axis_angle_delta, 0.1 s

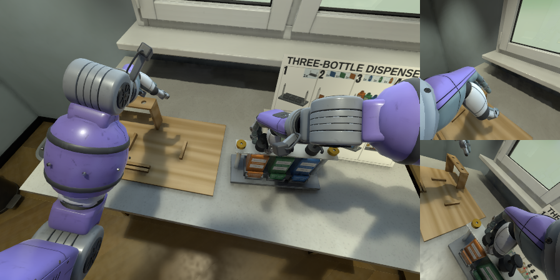R 438 -117 156, -1 2 -100, 92 38 0, 23, tips 8 30 123, 25 66 125, 6 70 126, -10 40 58. L 539 157 242, 45 -44 -78, -71 -71 0, 26, tips 15 -19 124, 15 -76 126, 6 -44 74, -10 -41 66. Base. Head 3 54. Camera 148 4 573, 58 3 -81, 5 -100 0

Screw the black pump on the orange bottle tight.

right position: 0.0 -0.2 0.0; rotation: -0.09 -0.01 1.00 4.5; gripper: 0.8; thumb: 1.3 2.1 -0.7; index: -0.3 -1.1 -0.4; middle: 0.0 -1.5 -0.6; ring: 0.0 0.1 -0.2
left position: 0.0 0.0 0.0; gripper: 2.6; thumb: 0.0 0.0 0.0; index: 0.0 0.0 0.0; middle: 0.0 0.0 0.0; ring: 0.0 0.0 -0.1
base: 0.0 0.0 0.0
head: -0.1 -0.1
